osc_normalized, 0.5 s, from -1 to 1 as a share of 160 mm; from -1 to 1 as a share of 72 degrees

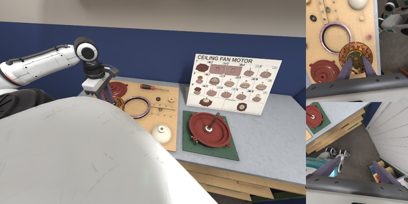R 273 -378 430, 0 0 -100, 0 -100 0, 128. L 203 481 127, 0 0 -100, -78 -62 0, 40. Base. Head 49 46. Camera 123 62 528, 45 53 -72, 76 -65 0

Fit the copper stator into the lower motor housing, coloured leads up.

[0.000, 0.000, 0.000, 0.000, 0.000, 0.000, -1.00, 0.288, -0.325, 0.141, -0.005, 0.006, -0.272, -0.10, 0.000, 0.000, 0.000, 0.000, 0.000]
